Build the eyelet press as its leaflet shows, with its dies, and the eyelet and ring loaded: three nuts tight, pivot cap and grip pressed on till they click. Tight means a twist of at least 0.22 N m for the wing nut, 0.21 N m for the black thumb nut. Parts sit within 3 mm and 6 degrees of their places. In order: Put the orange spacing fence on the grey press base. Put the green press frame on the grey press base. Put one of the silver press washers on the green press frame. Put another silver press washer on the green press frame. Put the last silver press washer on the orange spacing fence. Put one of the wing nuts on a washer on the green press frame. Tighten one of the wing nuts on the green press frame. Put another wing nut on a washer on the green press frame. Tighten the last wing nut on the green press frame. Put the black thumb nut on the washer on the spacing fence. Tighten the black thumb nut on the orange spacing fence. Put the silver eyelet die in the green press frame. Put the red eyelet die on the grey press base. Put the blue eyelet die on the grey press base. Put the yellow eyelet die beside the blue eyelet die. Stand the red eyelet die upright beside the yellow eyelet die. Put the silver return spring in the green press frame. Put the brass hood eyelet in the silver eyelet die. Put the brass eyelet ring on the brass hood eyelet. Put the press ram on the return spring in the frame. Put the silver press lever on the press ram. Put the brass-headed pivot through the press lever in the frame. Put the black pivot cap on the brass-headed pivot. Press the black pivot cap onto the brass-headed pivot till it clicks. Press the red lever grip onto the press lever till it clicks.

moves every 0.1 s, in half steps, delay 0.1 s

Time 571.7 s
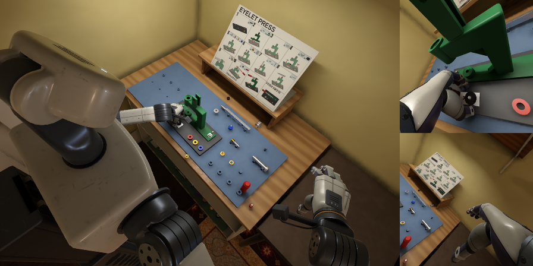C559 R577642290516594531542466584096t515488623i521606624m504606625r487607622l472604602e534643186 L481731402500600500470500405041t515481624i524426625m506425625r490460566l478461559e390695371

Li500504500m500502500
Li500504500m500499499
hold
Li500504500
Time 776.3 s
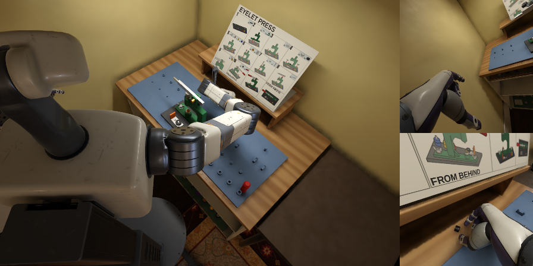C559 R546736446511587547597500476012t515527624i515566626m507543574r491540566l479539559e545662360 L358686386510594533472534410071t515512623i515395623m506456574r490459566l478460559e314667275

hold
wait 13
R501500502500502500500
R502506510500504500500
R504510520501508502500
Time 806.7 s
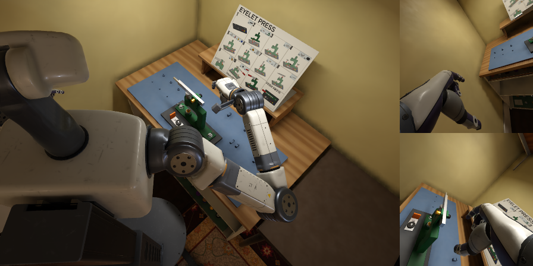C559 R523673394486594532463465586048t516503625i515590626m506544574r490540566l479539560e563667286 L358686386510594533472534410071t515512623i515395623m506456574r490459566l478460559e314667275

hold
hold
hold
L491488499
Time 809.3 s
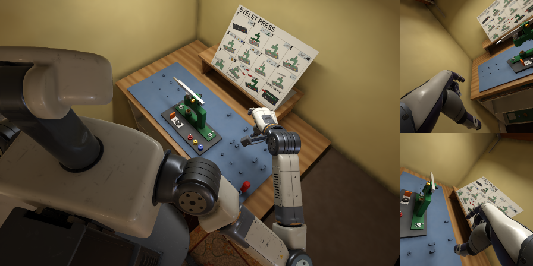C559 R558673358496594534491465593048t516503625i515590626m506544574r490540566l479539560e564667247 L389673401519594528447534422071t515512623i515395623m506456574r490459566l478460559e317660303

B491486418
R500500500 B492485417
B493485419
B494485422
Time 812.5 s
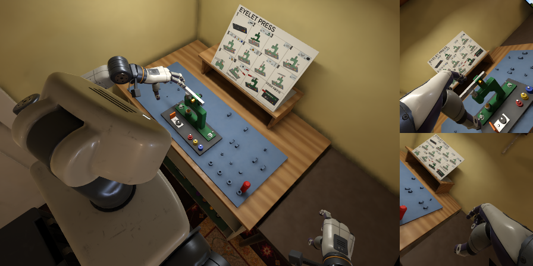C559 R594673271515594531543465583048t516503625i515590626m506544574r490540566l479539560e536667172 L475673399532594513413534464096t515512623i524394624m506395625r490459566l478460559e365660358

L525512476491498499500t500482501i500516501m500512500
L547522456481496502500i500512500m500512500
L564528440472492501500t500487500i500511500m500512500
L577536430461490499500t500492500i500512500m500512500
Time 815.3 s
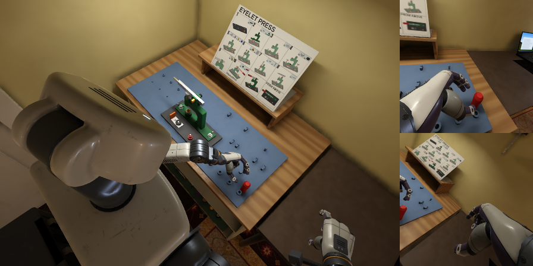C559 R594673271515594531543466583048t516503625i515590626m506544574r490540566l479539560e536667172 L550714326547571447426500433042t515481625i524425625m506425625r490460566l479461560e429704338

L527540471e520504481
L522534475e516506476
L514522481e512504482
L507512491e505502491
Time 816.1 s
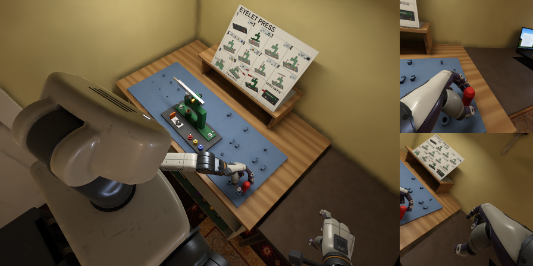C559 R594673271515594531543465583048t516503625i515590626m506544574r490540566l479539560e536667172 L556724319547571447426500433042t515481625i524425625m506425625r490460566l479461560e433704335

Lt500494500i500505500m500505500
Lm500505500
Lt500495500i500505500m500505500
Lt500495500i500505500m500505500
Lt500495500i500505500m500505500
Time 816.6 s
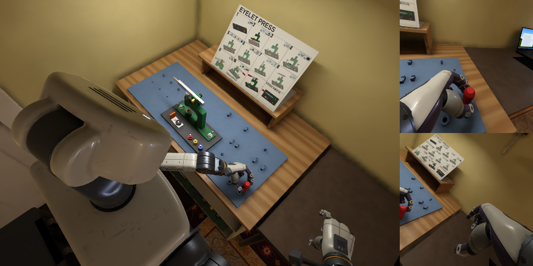C559 R594673271515594531543466583048t516503625i515590626m506544574r490540566l479539560e536667172 L556724319547571447426500433032t515476625i524429625m506430625r490460566l479461560e433704335

Lt500495500i500505500m500505500
Lt500500499i500505500m500501500
Lt500498499i500501499m500502499
Lt502482495i499507498m500508497r500500498l500500498
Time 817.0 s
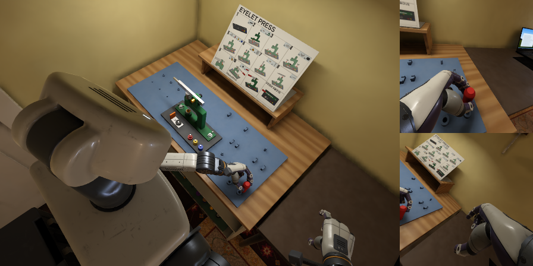C559 R594673271515594531543466583048t516503625i515590626m506544574r490540566l479539560e536667172 L556724319547571447426500433024t515473625i524434626m506434626r490460566l479461560e433704335

Lt504467488i498513495m499515493r500500497
Lt505461482i497518493m499519491l501500497
Lt504463483i497519493r500500497
L501484502r500500497l501499497
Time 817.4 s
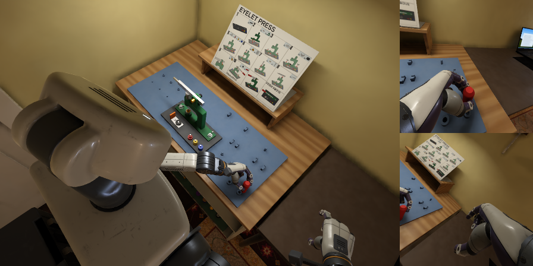C559 R594673271515594531543465583048t516503625i515590626m506544574r490540566l479539560e536667172 L556724319547571447426500433020t516470624i524435625m506435625r490460564l479461558e433704335

L497464503500498500500
L483442520496496502500r500500497l500500498e495494530
L457436542490492507500l500500498e475490550
L431440568482488510500r500499497l500500498e453486559
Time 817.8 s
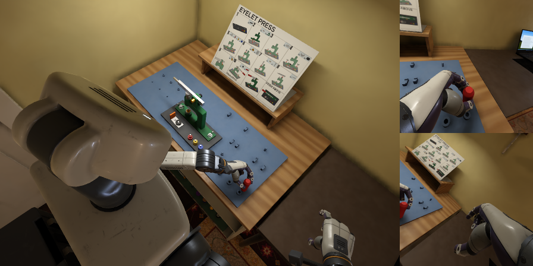C559 R594673271515594531543465583048t516503625i515590626m506544574r490540566l479539560e536667172 L555718320548570447427499432020t516470624i523435625m506435625r490460561l479460555e433704336

L413454582477486512500
L403468589472484512500r500499498l500499498
L401478590469482513500
L401488590466480512500t503464483r499499498
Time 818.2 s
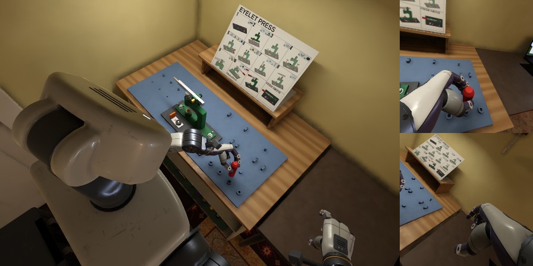C559 R594673272515594531543465583048t516503625i515590626m506544574r490540566l479539560e536667172 L540708335548566442434484427020t516470624i523435625m506435625r490459558l479460552e421701347

L398492593463478509500
L399494595461476506500
L401494599458476503500
L405494599457476501500
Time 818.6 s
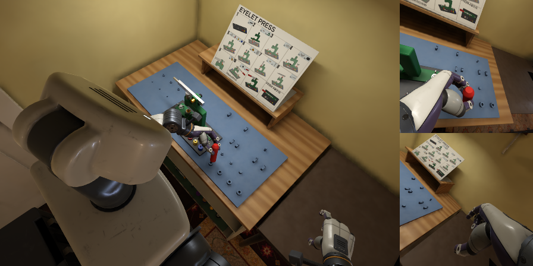C559 R594673271515594531543465583048t516503625i515590626m506544574r490540566l479539560e536667172 L520706352554554435447462424020t515470624i523435625m506435625r490458556l478459551e401693353

L410494601457474496500
L414494604456472493500
L416492605456472488500
L421490605457474486500
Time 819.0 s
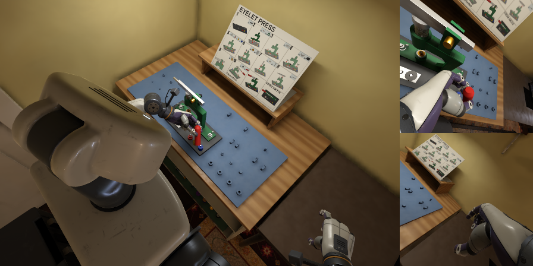C559 R594673271515594531543465583048t516503625i515590626m506544574r490540566l479539560e536667172 L502703372567532433459441430020t515470624i523435625m506435625r490458556l478459551e382681355

L422490607458474483500
L425490610460472478500e494512470
L431490610463472474500
L434488611467472473500
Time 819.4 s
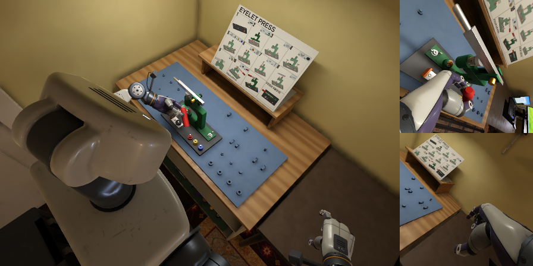C559 R594673271515594531543465583048t516503625i515590626m506544574r490540566l479539560e536667172 L488701391579509439463429441020t515470624i523435625m506435625r490458556l478459551e376678351

L437486612469474472500
L440488610473476472500
L443486611477476471500
L445484615479478472500
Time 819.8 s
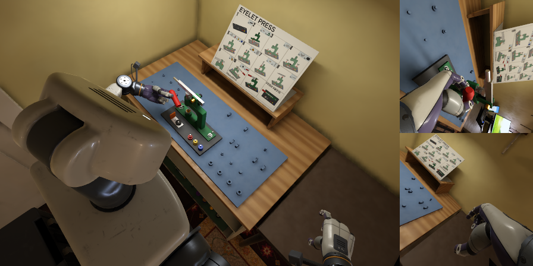C559 R594673271515594531543465583048t516503625i515590626m506544574r490540566l479539560e536667172 L474697416588478458458424451020t515470624i523435625m506435625r490458556l478459551e381683350

L445482617482478473500
L456480610486482478500
L469478596490484481500
L492478562494488485500
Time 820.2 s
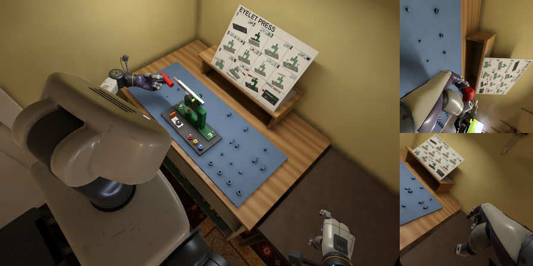C559 R594673271515594531543465583048t516503625i515590626m506544574r490540566l479539560e536667172 L463693439587458475451426454020t515470624i523435625m506435625r490458556l478459551e390685359

L515482520496492491500
L522490491
L514496487
hold
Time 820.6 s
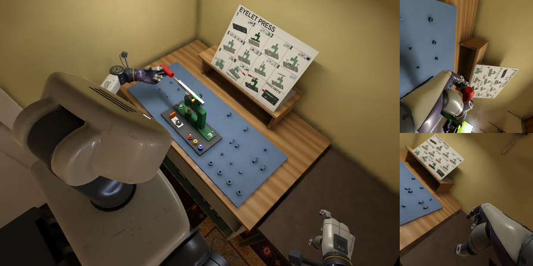C559 R594673272515594531543466583048t516503625i515590626m506544574r490540566l479539560e536667172 L464689446585451481448429453020t515470624i523435625m506435625r490458556l478459551e394685362

hold
Lt502465483r500499500l500499500
hold
hold
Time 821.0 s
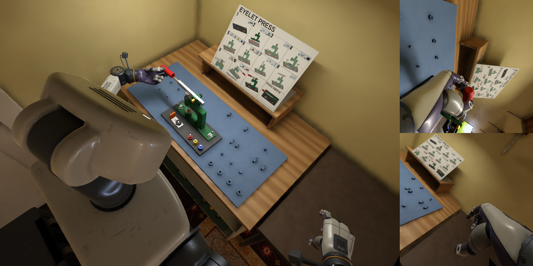C559 R594673272515594531543466583048t516503625i515590626m506544574r490540566l479539560e536667172 L464689446585451481448429453020t515469624i523435625m506434625r490458556l478459551e394685362

L502496495503502501500
L503496492504504505500
L504496490505504507500
L505496491504504505500
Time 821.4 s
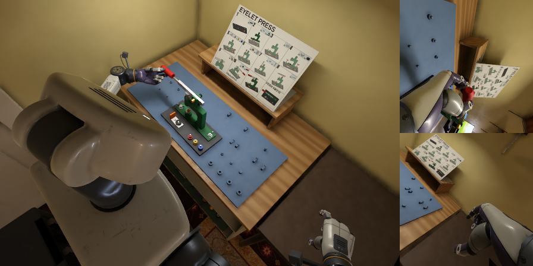C559 R594673271515594531543465583048t516503625i515590626m506544574r490540566l479539560e536667172 L464689445585451480448429453020t514470624i523436625m506434625r490457556l478458551e393685361

L503498492503502503500
L505498496
L505500496
L505500496
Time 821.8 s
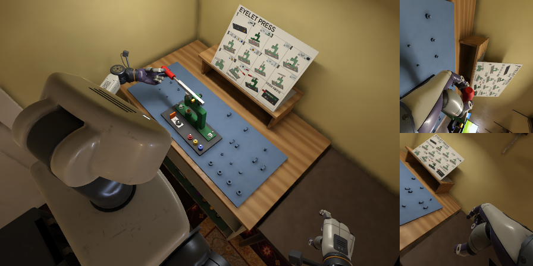C559 R594673271515594531543465583048t516503625i515590626m506544574r490540566l479539560e536667172 L465688444586455477450428452020t514470624i523436625m506434625r490457556l478458551e392685361

L506500493
L506500493
Lt504465484m500520491
L501500497
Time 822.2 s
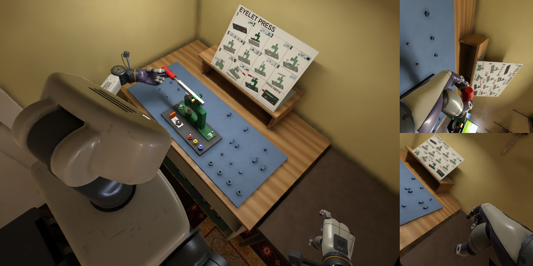C559 R594673271515594531543465583048t516503625i515590626m506544574r490540566l479539560e536667172 L466688442586455477450428452020t514470624i523436625m506434625r490457556l478458551e392685360

hold
hold
L502500499
L508500492
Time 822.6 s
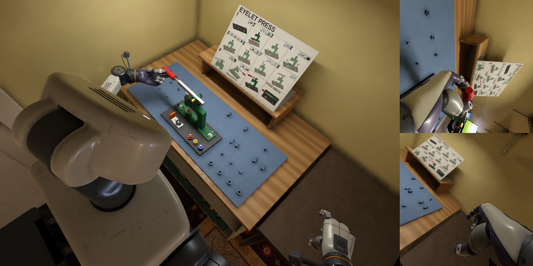C559 R594673271515594531543465583048t516503625i515590626m506544574r490540566l479539560e536667172 L466688442586455477450428452020t514470624i524436625m508434625r490457556l478458551e392685360

L514500483
L520500476e491504484
L521500474
L520500476
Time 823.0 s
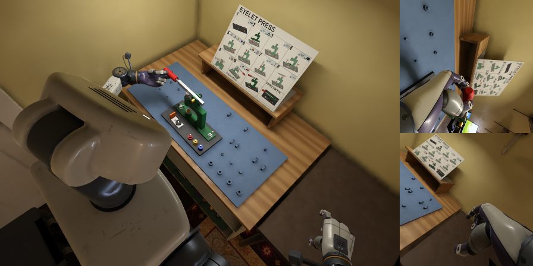C559 R594673271515594531543466583048t516503625i515590626m506544574r490540566l479539560e536667172 L469688439586455477450428452020t514470624i524436625m508434625r490457556l478458551e392686358

L519500479t505464484
L516500482
L516500482
L517498480
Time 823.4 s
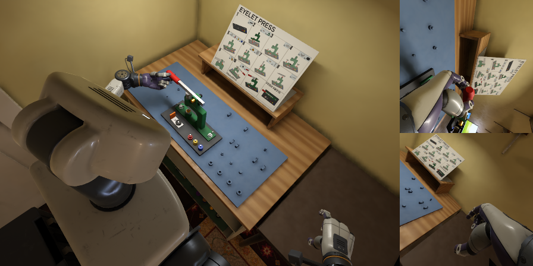C559 R593673272515594531543466584048t516503625i515590626m506544574r490540566l479539560e536667172 L472688436586455478450428451020t516470624i524436625m508435625r490457556l478458551e391687355

L519496479
L519496479
Lt502464483m497518492
hold
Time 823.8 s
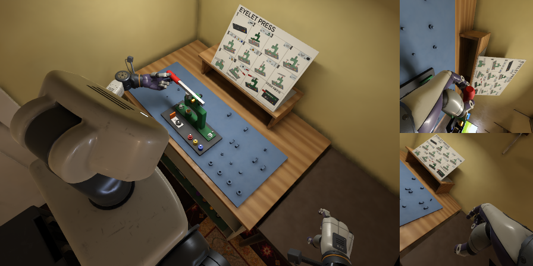C559 R593673272516594531543466584048t516503625i515590626m506544574r490540566l479539560e536667172 L472688436586454479450428451019t518470624i524435625m508435625r490457556l478458551e391688354

hold
L511496489
L505496496
L500496500
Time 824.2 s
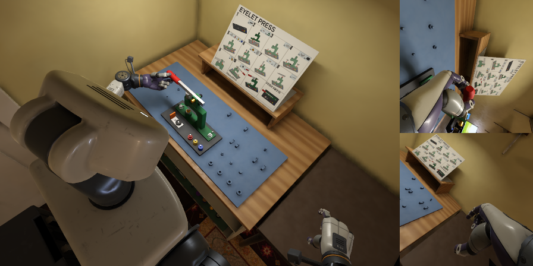C559 R593673272516594531543466584048t516503625i515590626m506544574r490540566l479539560e536667172 L472688436586455478450429451019t519469624i524435625m506435624r490457556l478458551e391688354

L496498506
L492498508
L491498510
hold
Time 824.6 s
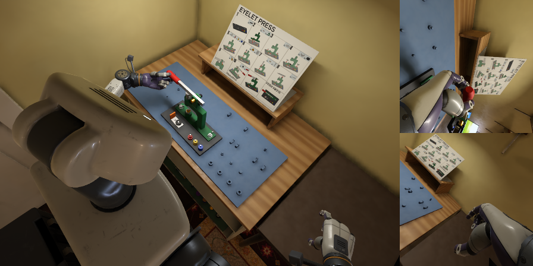C559 R594673271515594531543465583048t516503625i515590626m506544574r490540566l479539560e536667172 L472688436586455477450428452019t517470624i523435625m506435625r490457556l478458551e391687356

hold
hold
L500500500500500500500
L506498498500502500500t505464483m500519491
hold
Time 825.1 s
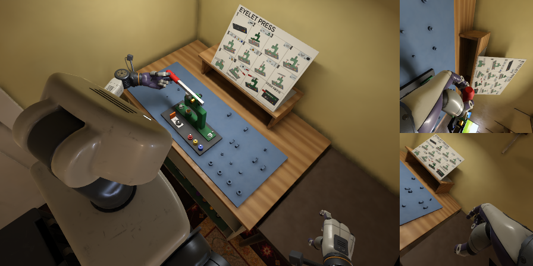C559 R594673271515594531543465583048t516503625i515590626m506544574r490540566l479539560e536667172 L471688437586455477450428452020t516469624i523435625m506435625r490457556l478458551e391687356

L503498497
hold
hold
hold
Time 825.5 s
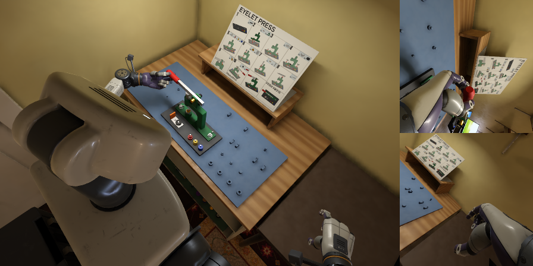C559 R594673272515594531543466583048t516503625i515590626m506544574r490540566l479539560e536667172 L472688436586455476449428452020t517470624i524435625m508435625r490457556l478458551e391687356

hold
Lt502480493i499510497m499510496
L500500500t501500500i500501500m500501500
Lt500502500i500498500m500498500
Lt500504500i499496500m500496500
Lt499511500i500489500m500490500r500501502l500501501
Lt498511500i500490500m499489500r500501504l501502505
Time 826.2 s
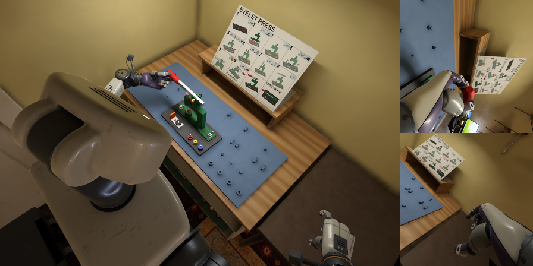C559 R594673271515594531543466583048t516503625i515590626m506544574r490540566l479539560e536667172 L472688436586455476449428452025t518472624i524433625m508432625r490457556l478458551e391687357

Lt498507500i500495500m499494500r500501503l500501503
Lm499499500r500501506l501501505
Lm500502500l501501504
L498502501r500501505
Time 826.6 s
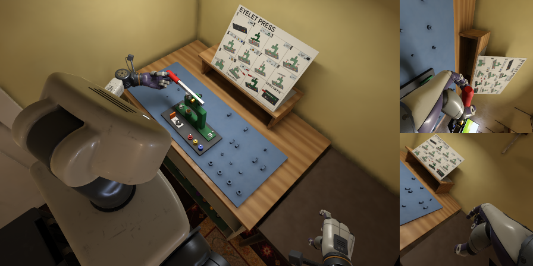C559 R594673271515594531543465583048t516503625i515590626m506544574r490540566l479539560e536667172 L472688436586455476449428452043t516482624i524424625m507423625r490459561l478460555e391687357

L493504503m500501500r500500502l500500502
L481510506r500500502l500500501
L465518510r500500501l500500501
L447526514
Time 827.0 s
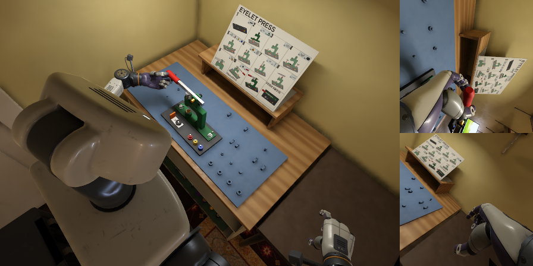C559 R594673271515594531543465583048t516503625i515590626m506544574r490540566l479539560e536667172 L471688437586455476449428452042t516482624i524425625m507425625r490459565l479461559e391687357

L432520498
L416502466
L420482440
L433470429
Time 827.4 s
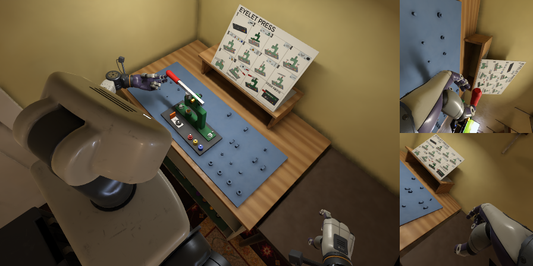C559 R594673272515594531543466583048t516503625i515590626m506544574r490540566l479539560e536667172 L458692436586455476449428452042t516482624i524425625m507425625r490460566l478461560e387686354

L459474446e455488445
L481486471
hold
hold
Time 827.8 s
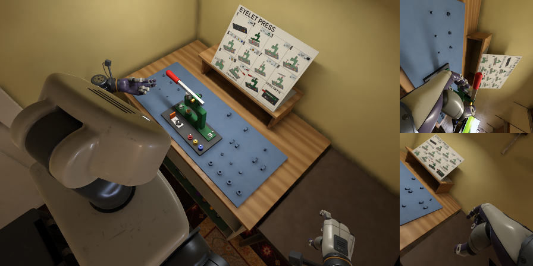C559 R594673271515594531543465583048t516503625i515590626m506544574r490540566l479539560e536667172 L448688425586455476450428452042t516482624i524425625m507425625r490460566l478461560e378684343

hold
hold
hold
hold
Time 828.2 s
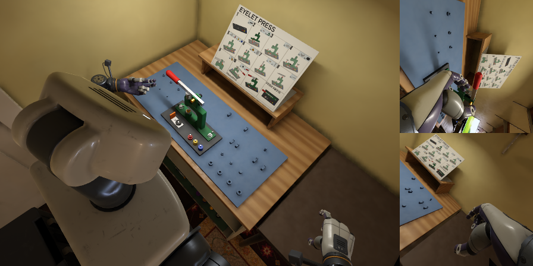C559 R594673271515594531543465583048t516503625i515590626m506544574r490540566l479539560e536667172 L448688425586455476449428452042t516482624i524425625m507425625r490460566l478461560e378684343

hold
hold
hold
hold
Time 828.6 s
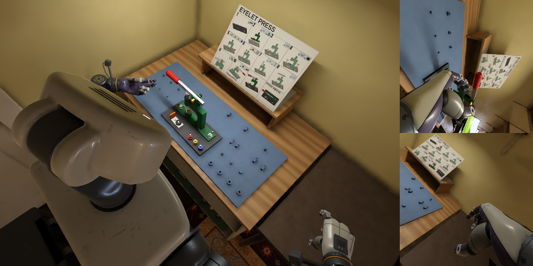C559 R594673271515594531543466583048t516503625i515590626m506544574r490540566l479539560e536667172 L448688425586455476449428452042t516482624i524425625m507425625r490460566l478461560e378684343

hold
hold
hold
hold
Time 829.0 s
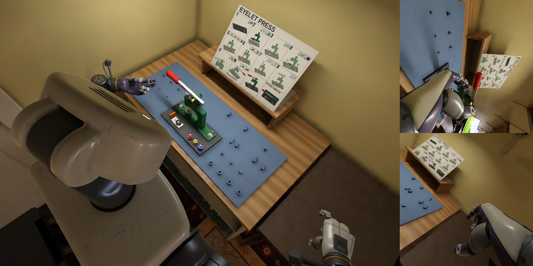C559 R594673271515594531543465583048t516503625i515590626m506544574r490540566l479539560e536667172 L448688425586455476449428452042t516482624i524425625m507425625r490460566l478461560e378684343

done
